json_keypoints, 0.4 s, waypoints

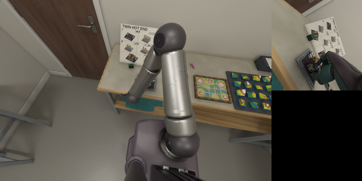R 434 174 67, 33 -40 -85, 94 26 24, 8, tips 15 31 124, 15 63 125, 7 44 74, -10 40 66, -21 39 60. Base. Camera 6 164 791, 46 6 -88, 14 -99 0
{"arm": {"points": [394.2, 221.9, 169.1, 420.9, 170.2, 63.2, 447.1, 177.3, 70.0], "thumb": [15.2, 30.7, 124.0], "index": [15.1, 63.5, 125.4], "middle": [6.6, 43.8, 73.7], "ring": [-9.6, 39.8, 65.9], "little": [-21.0, 39.4, 59.6]}, "base": [0.0, 0.0, 0.000]}

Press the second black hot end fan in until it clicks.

{"arm": {"points": [391.2, 220.1, 156.5, 418.3, 168.5, 50.7, 443.9, 175.5, 57.3], "thumb": [15.4, 31.2, 124.1], "index": [14.8, 63.1, 125.3], "middle": [6.5, 43.9, 73.0], "ring": [-9.7, 40.3, 65.4], "little": [-21.6, 39.4, 59.1]}, "base": [0.0, 0.1, 0.000]}
